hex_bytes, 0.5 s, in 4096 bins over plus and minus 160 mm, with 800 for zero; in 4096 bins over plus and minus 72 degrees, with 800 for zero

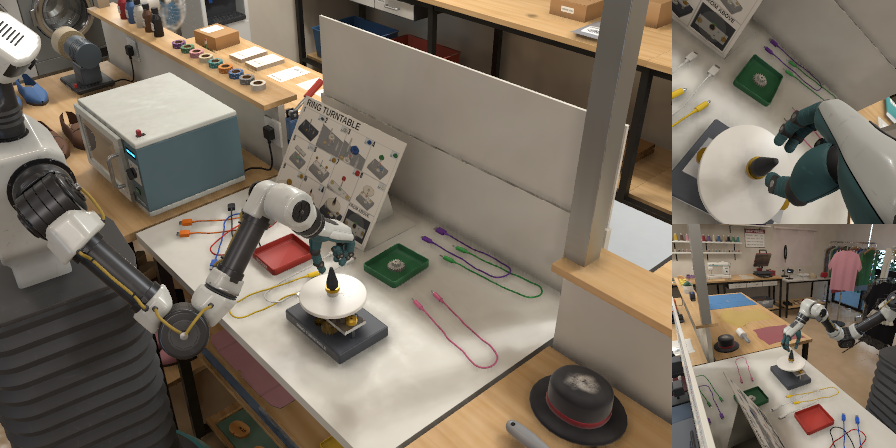R -52 913 1235, -1 100 0, 76 1 65, 32, tips 15 23 124, 24 70 125, 6 70 125, -10 40 66, -22 39 60. Camera 1955, -2 55 83, 100 5 0

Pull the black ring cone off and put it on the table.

7FC804A1F7F87FB7FECCB80085D8008017A38018007AA802800800800800800800
